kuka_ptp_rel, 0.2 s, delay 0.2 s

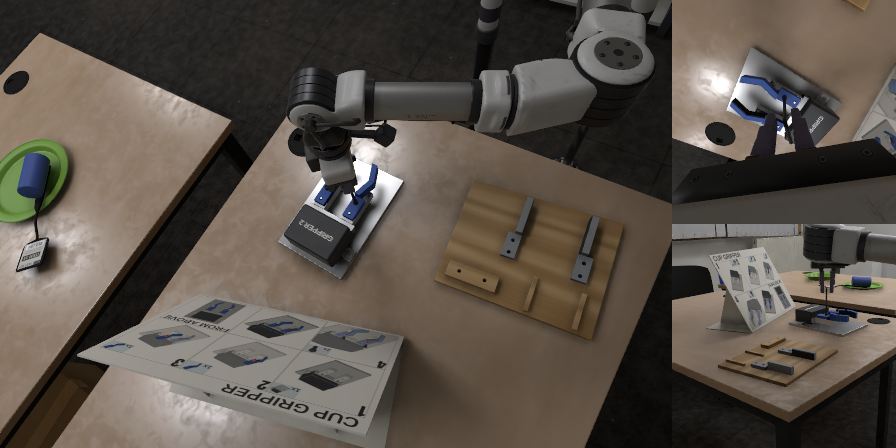R joints -6 96 84 85 85 97 166, 700 -338 143, 1 1 -100, 91 42 1, 21. Torso joints 528. Camera 1023 -122 821, -32 -28 -90, -25 94 -21

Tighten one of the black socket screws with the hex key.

PTP_REL {A1 0.09, A2 0.45, A3 -0.22, A4 -0.19, A5 -0.40, A6 0.33, A7 -2.29}
GRIP(32.2)
